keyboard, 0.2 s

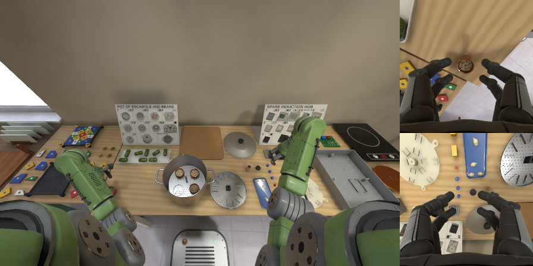R 412 620 344, 0 100 0, -100 0 0, 43, tips 18 -30 146, 18 30 146, -18 30 146, -18 -30 146. L -491 713 253, 1 100 0, 50 0 -86, 55, tips 18 36 146, 18 -36 146, -18 -35 146, -18 36 146. Base. Head 0 49. Camera 821, 0 76 65, 100 0 0

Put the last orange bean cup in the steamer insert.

L> a25 f10 s11 q6
